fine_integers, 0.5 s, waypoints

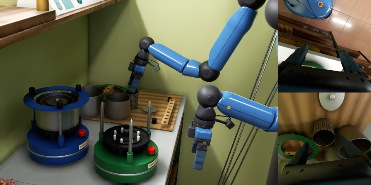R 558 -354 120, 27 4 -96, -16 99 0, 89. L 282 235 100, 6 0 -100, 0 100 0, 94. Base. Camera 429 1271 719, 5 -93 -36, -100 -8 5
55820,-35420,11964,-2256,28544,281,8950,28151,23492,9986,53,30831,27,9400,0,0,0

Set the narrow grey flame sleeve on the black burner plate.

55878,-35443,8034,-2256,28548,285,8950,28150,23495,9983,52,30831,28,9400,-3,-3,0
